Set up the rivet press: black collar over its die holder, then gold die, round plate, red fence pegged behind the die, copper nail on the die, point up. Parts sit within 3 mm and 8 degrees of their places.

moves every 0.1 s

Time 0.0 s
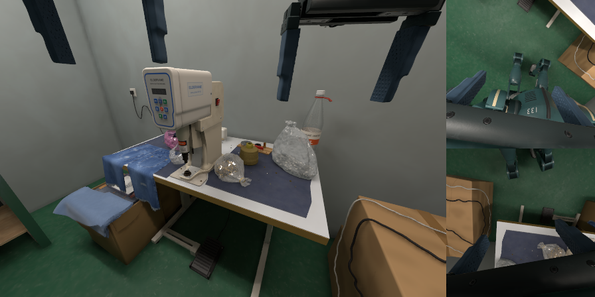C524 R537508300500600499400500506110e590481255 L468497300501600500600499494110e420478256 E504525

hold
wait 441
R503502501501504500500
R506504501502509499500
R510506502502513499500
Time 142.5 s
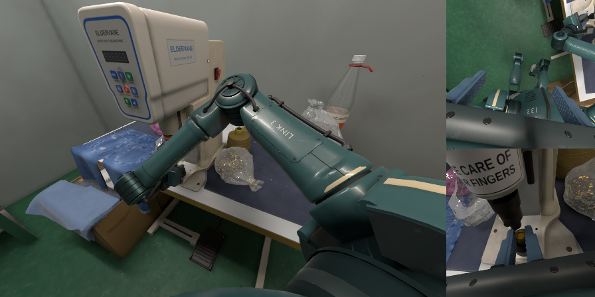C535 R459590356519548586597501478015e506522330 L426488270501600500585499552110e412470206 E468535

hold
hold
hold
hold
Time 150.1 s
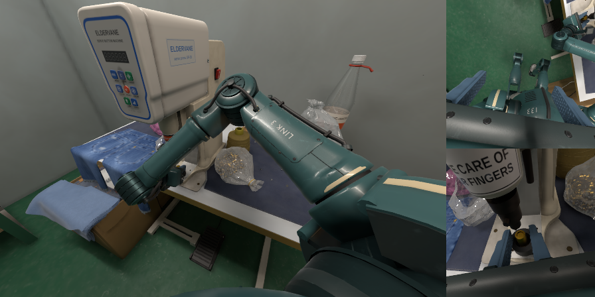C535 R459591356519548586597501478028e506522330 L426488270501600500585499552110e412470206 E468535

hold
hold
hold
hold
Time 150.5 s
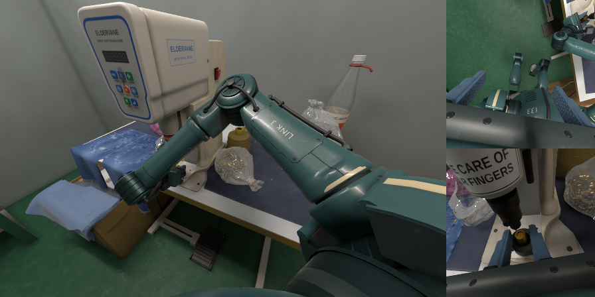C535 R459591356519548586597501478028e506522330 L426488270501600500585499552110e412470206 E468535

hold
hold
hold
hold
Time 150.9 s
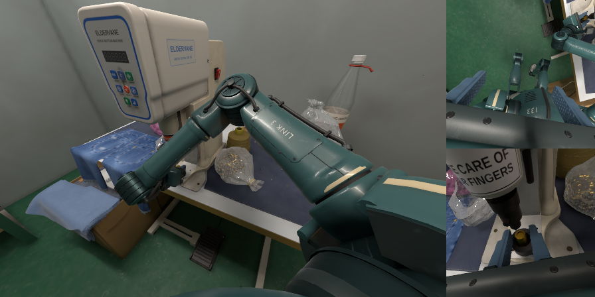C535 R459591356519548586597501478028e506522330 L426488270501600500585499552110e412470206 E468535

hold
hold
hold
hold
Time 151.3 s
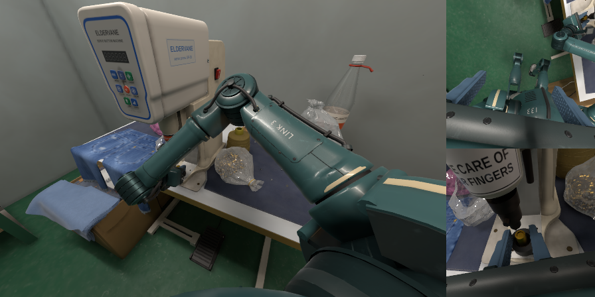C535 R459591356519548586597501478028e506522330 L426488270501600500585499552110e412470206 E468535

hold
hold
hold
hold
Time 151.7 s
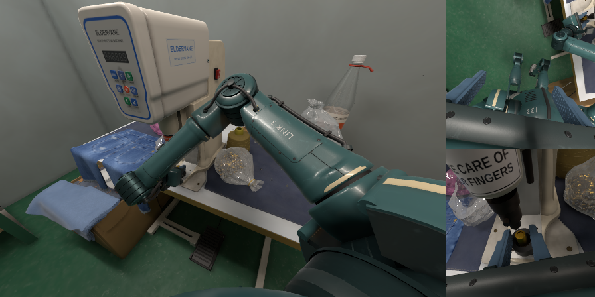C535 R459591356519548586597501478028e506522330 L426488270501600500585499552110e412470206 E468535

R498498489
R497495478e491495493
R503488474500498500500
R514481476500496500500
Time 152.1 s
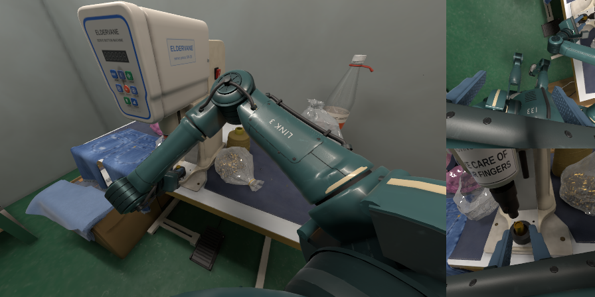C535 R458589350518548586598501478028e505519328 L426488270501600500585499552110e412470206 E468535

R526474478500494500500
R534469480500493500519
R540467486500494500500
R544466494500495499540e547470504
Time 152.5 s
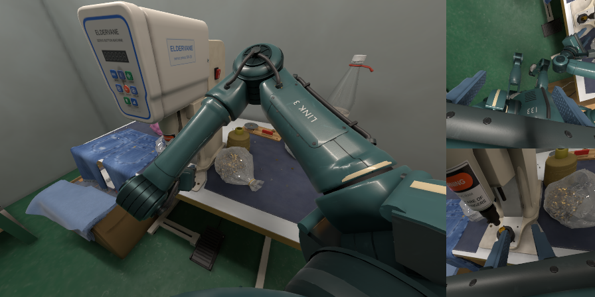C535 R472575340509548587599502489041e517509330 L426488270501600500585499552110e412470206 E468535

R547469505500497499536e557473503
R546473515500499500540e564481502
R545478527500499500535e571489500
R541483536500499499528e572498497
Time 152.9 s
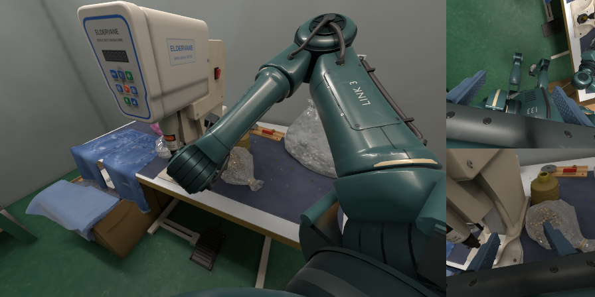C535 R491564346506549587600502493077e544500331 L426488270501600500585499552110e412470206 E468535

R535489543e566507495
R529494547e560520497
R527496551e556535499
R527498552e551544499
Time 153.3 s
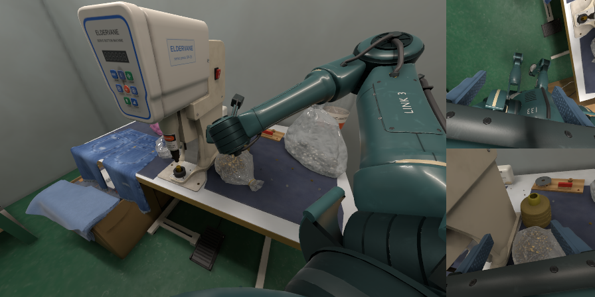C535 R505561365505549587600501493096e571508329 L426488270501600500585499552110e412470206 E468535

R527498552e542538495
R527498552501500499500e534531492
R526498550501499499500e526524491
R526499551
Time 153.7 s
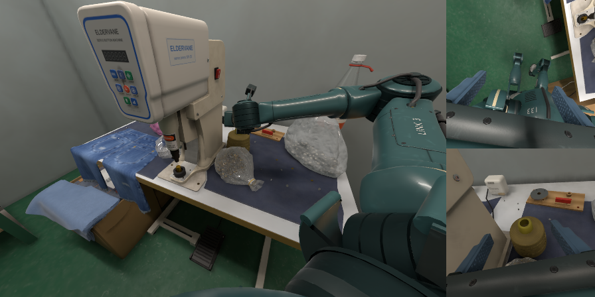C535 R516560387505549587600500494096e586522326 L426488270501600500585499552110e412470206 E468535

R524500550
R523504550500499500500
R520509547
R519514546
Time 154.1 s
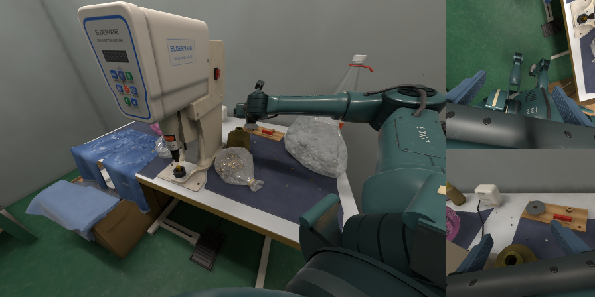C535 R525561406504550587600500495096e590526325 L426488270501600500585499552110e412470206 E468535

R515519542
R513523540500499500500
R511524538
R510525537
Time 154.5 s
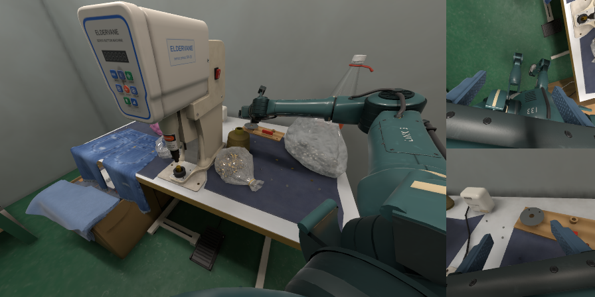C535 R533571426503550587600500496096e586529329 L426488270501600500585499552110e412470206 E468535

R510527537
R510527536499500500500
R509527536499499500500
R508525534
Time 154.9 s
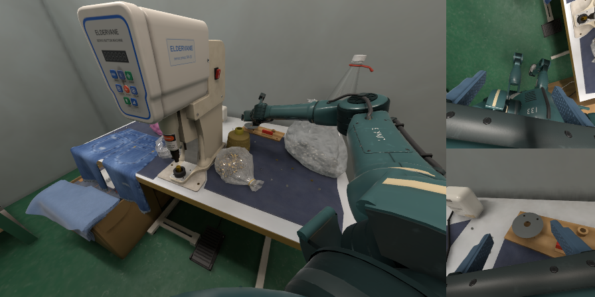C535 R538582442503550586600500496096e576532334 L426488270501600500585499552110e412470206 E468535

R507522529
R504516521
R500509511
hold
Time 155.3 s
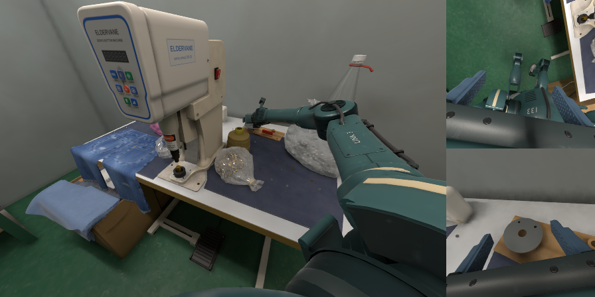C535 R542588451503550587600500497096e568537338 L426488270501600500585499552110e412470206 E468535

R498500500
hold
hold
hold
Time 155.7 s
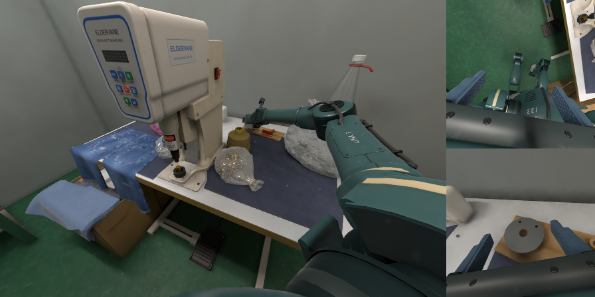C535 R541589451503550587600500497096e568537338 L426488270501600500585499552110e412470206 E468535

hold
hold
hold
hold
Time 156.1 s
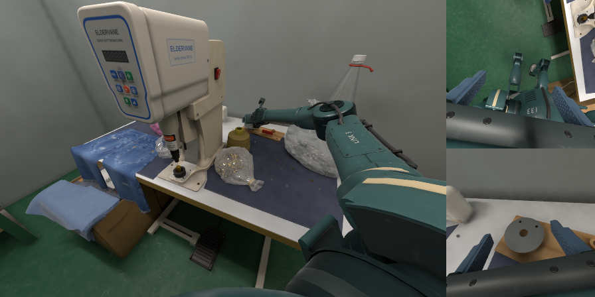C535 R541589451503550587600500497096e568537338 L426488270501600500585499552110e412470206 E468535

hold
hold
hold
hold
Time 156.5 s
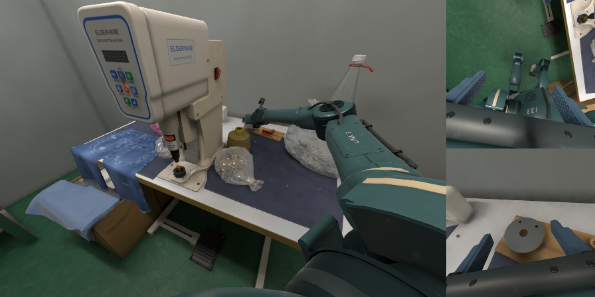C535 R541589451503550587600500497096e567537338 L426488270501600500585499552110e412470206 E468535

hold
hold
hold
hold
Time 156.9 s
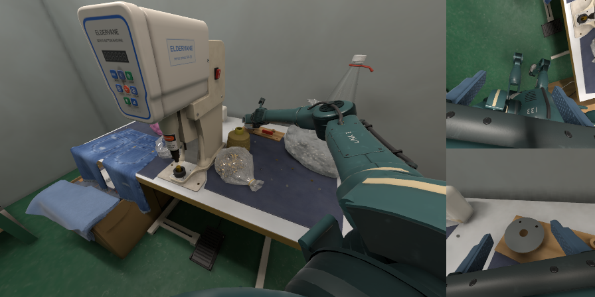C535 R541589451503550587600500497096e567537338 L426488270501600500585499552110e412470206 E468535

hold
hold
hold
hold
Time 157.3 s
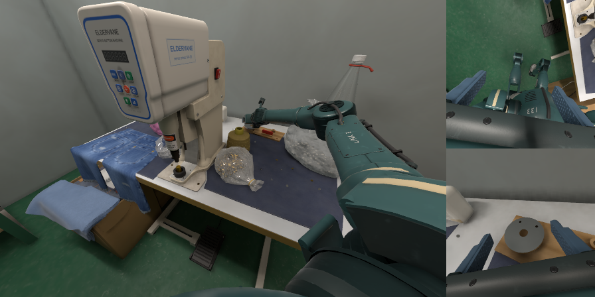C535 R541589451503550587600500497096e567537338 L426488270501600500585499552110e412470206 E468535

hold
hold
hold
R501508505
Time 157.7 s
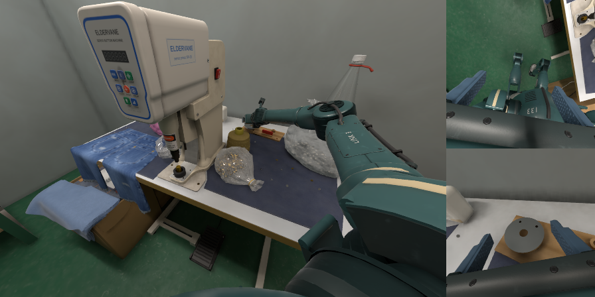C535 R541589451503550587600500497096e567537338 L426488270501600500585499552110e412470206 E468535

R501516511
R500521513
R501519513
R501515511499500500500
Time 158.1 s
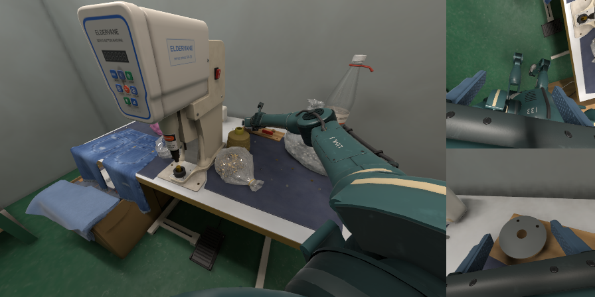C535 R541596456503550587600500497096e559544340 L426488270501600500585499552110e412470206 E468535

R501510508
R500505505
hold
R500500500
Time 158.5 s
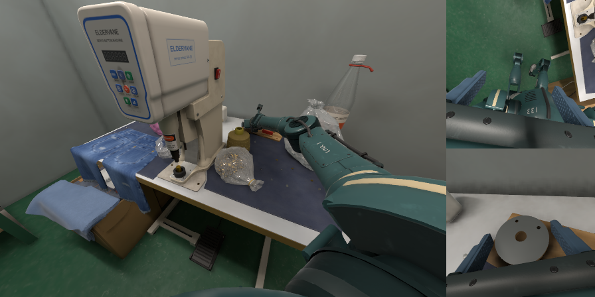C535 R541599459502551586600500497096e553548341 L426488270501600500585499552110e412470206 E468535

hold
hold
hold
hold
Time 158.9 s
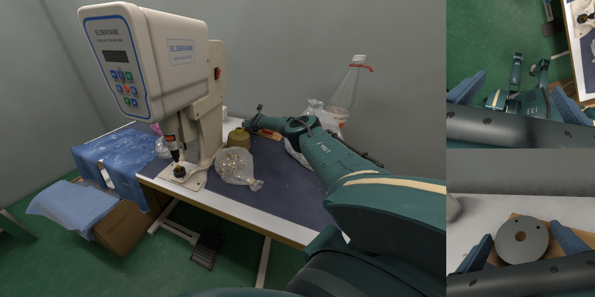C535 R541599459503551586600500497096e554548341 L426488270501600500585499552110e412470206 E468535

hold
hold
hold
hold
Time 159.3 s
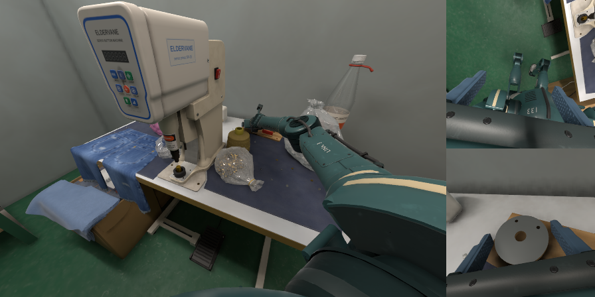C535 R541599459503551586600500497096e554548341 L426488270501600500585499552110e412470206 E468535

hold
hold
hold
hold
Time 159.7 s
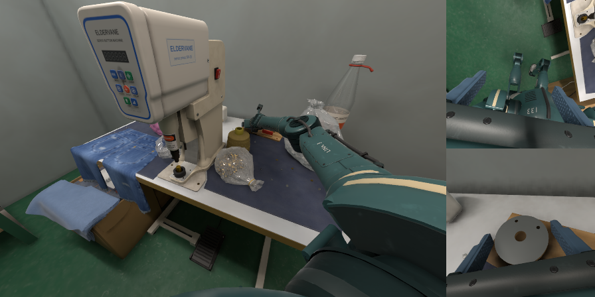C535 R541599459503551586600500497096e554548341 L426488270501600500585499552110e412470206 E468535

hold
hold
hold
hold
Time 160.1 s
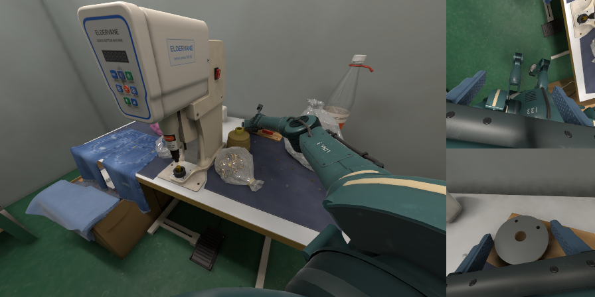C535 R541599459503551586600500497096e554548341 L426488270501600500585499552110e412470206 E468535

hold
hold
hold
R500500500501500500460
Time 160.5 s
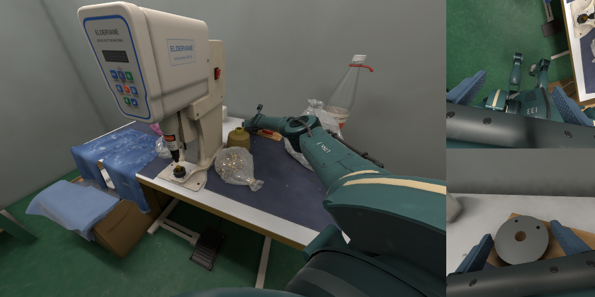C535 R541599458503551586600500497096e554548341 L426488270501600500585499552110e412470206 E468535

R500500500501500500460
R500500500500500500460
R500499500500500500460
R500500500500500500490
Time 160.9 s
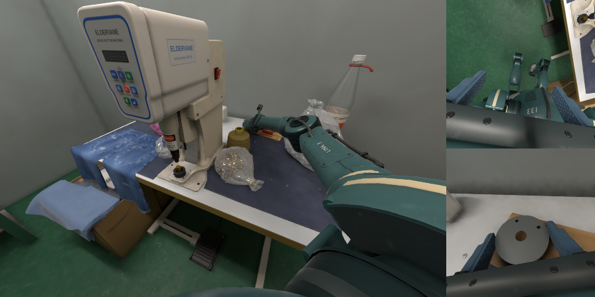C535 R541599458503550587600500497083e554548341 L426488270501600500585499552110e412470206 E468535

R500500500500500500490
R500500500500500500490
hold
hold
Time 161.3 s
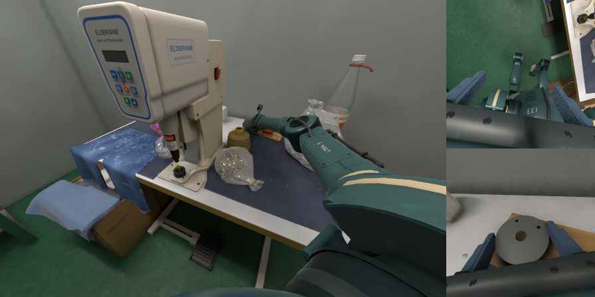C535 R541599458503550587600500497083e554548341 L426488270501600500585499552110e412470206 E468535

hold
hold
hold
hold
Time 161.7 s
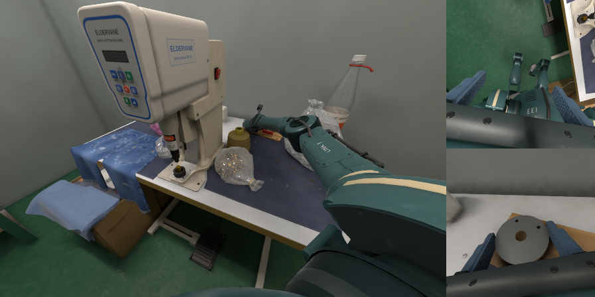C535 R541599458503550587600500497083e554548341 L426488270501600500585499552110e412470206 E468535

hold
hold
R500488500
R500476499
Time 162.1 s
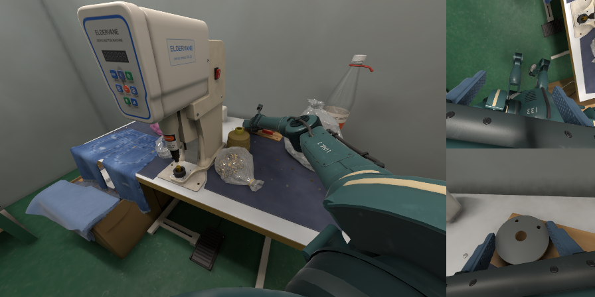C535 R541598458503550586600500497083e555547341 L426488270501600500585499552110e412470206 E468535

R497467491
R494464481
R491466469500499500500
R488469459500498500500
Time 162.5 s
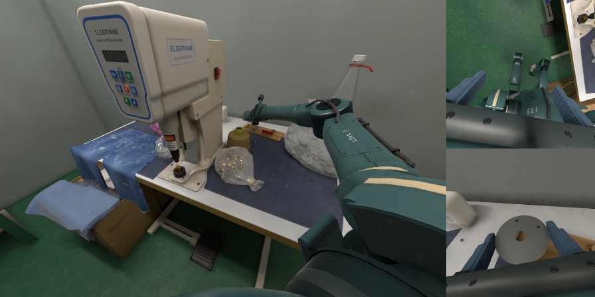C535 R539584451503551586600500497083e568535338 L426488270501600500585499552110e412470206 E468535

R486471454501498500500
R486471454
R486472455500499500500
R486472455500498500500
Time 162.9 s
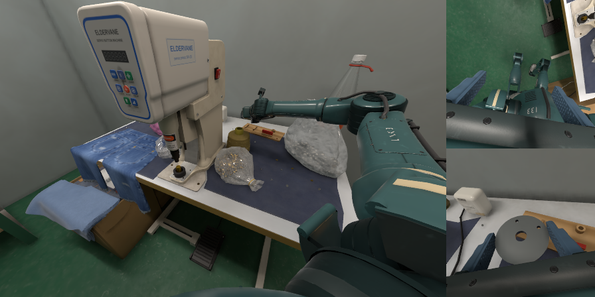C535 R534572431501550587600500499083e584530330 L426488270501600500585499552110e412470206 E468535

R485473454
R485476454500499500500
R482480453
R480485452
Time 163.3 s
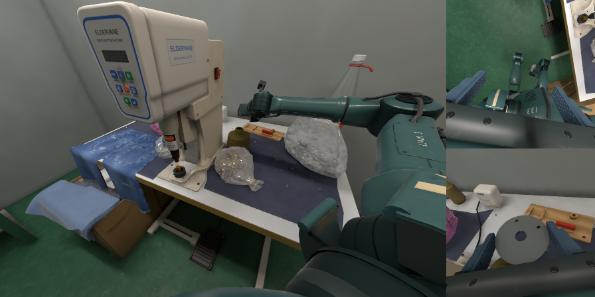C535 R527562411499550587600500501083e591530324 L426488270501600500585499552110e412470206 E468535

R478490452500501500500e500494499
R477495451e496492502
R476499452500501500500e490492506
R474501451500502500500e485489510
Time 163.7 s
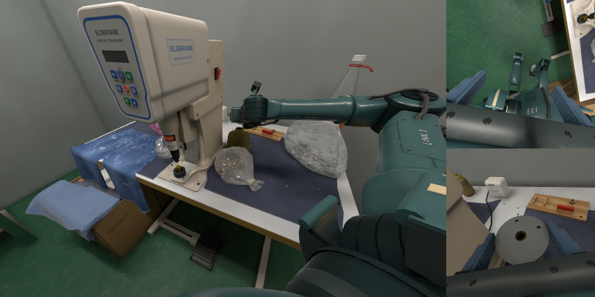C535 R517560390500550587600500500083e590527325 L426488270501600500585499552110e412470206 E468535

R474502451
R474502451500502500500
R474502451
R474502451499501500500e460485516
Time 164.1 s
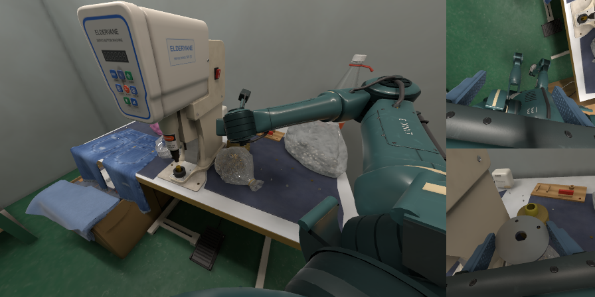C535 R507560369503549587600500497083e579522331 L426488270501600500585499552110e412470206 E468535

R474503451499501500500e452480514
R472504451e442472510
R467508455500499500500e436467505
R463513460500496500500e431466496
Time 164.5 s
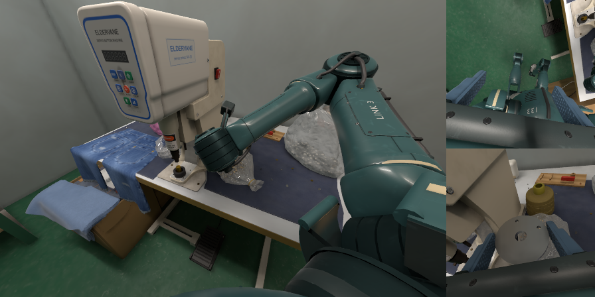C535 R497561351504549587600500496083e556511335 L426488270501600500585499552110e412470206 E468535

R458519468499492499500e434472491
R455524477499490499500e441489493
R456527486499491500500e450507497
R458530492500492500500e456517499
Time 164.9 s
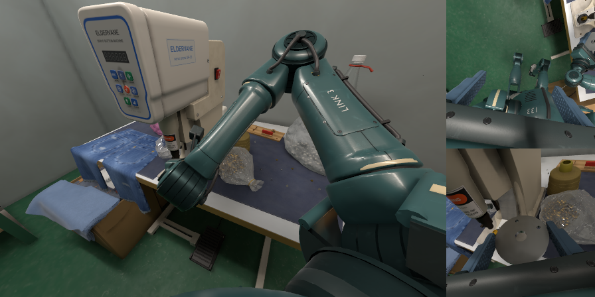C535 R477572339494550587600499508083e530506333 L426488270501600500585499552110e412470206 E468535

R461530498500494500500
R466529502
R474524504500498500500
R482518503
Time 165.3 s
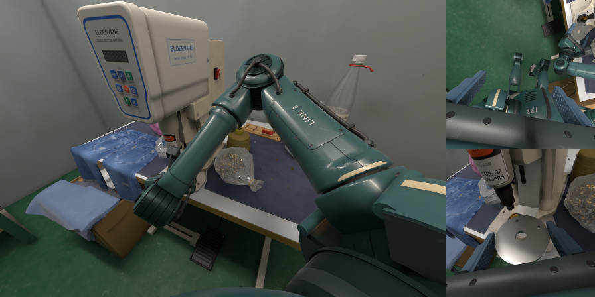C535 R464583340489549586599499513083e516515332 L426488270501600500585499552110e412470206 E468535

R490509502
hold
R500500500
hold
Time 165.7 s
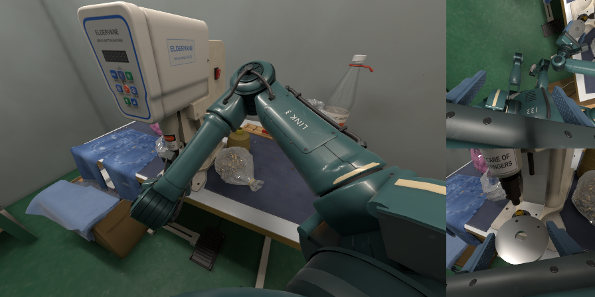C535 R460586340488549586599499514083e514517332 L426488270501600500585499552110e412470206 E468535

hold
hold
hold
hold
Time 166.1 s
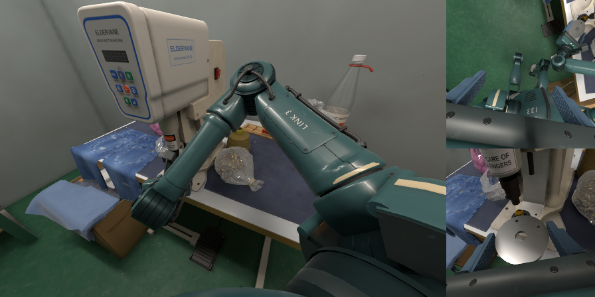C535 R460586340488549586599499514083e514517332 L426488270501600500585499552110e412470206 E468535

hold
hold
hold
hold
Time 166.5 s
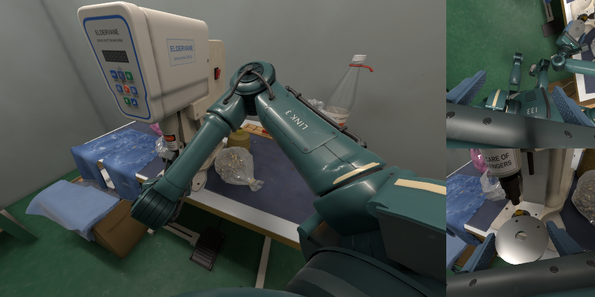C535 R460586340488549586599499514083e514517332 L426488270501600500585499552110e412470206 E468535

hold
hold
hold
hold
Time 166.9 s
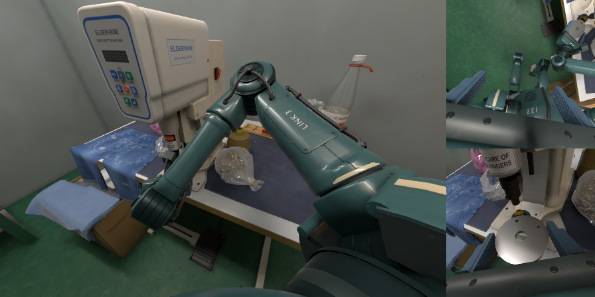C535 R460586340488549586599499514083e514517332 L426488270501600500585499552110e412470206 E468535

hold
hold
hold
hold
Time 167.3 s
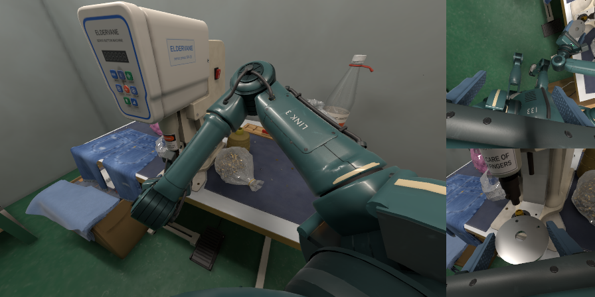C535 R460586340488549586599499514083e514517332 L426488270501600500585499552110e412470206 E468535

hold
R499499508
R498499516500500501500
R497499521
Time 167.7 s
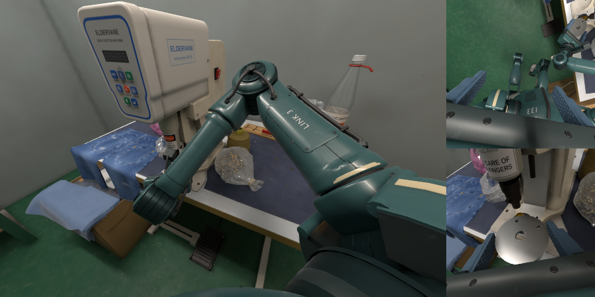C535 R460586344488549586599499514083e516517333 L426488270501600500585499552110e412470206 E468535

R497500523e508497502
R497499524
R497499522
R498501516
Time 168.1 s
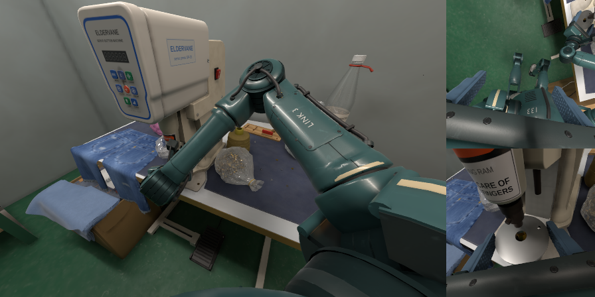C535 R458586354488550586599500514083e519516334 L426488270501600500585499552110e412470206 E468535

R499503510
hold
R500501501
R500500500
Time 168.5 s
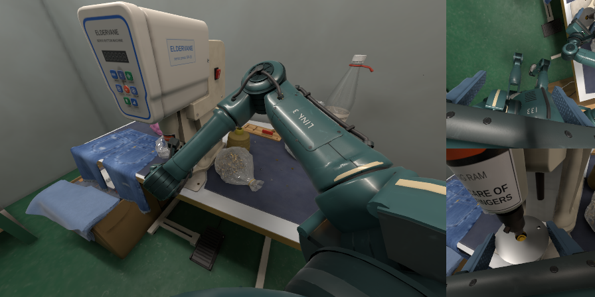C535 R458587356488550586599500514083e520517335 L426488270501600500585499552110e412470206 E468535

hold
hold
hold
hold
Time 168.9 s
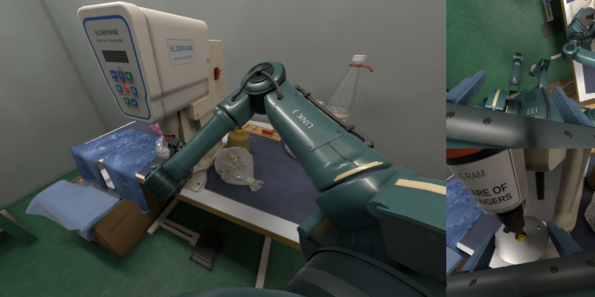C535 R458587356488550586599500514083e520517335 L426488270501600500585499552110e412470206 E468535

hold
hold
hold
hold
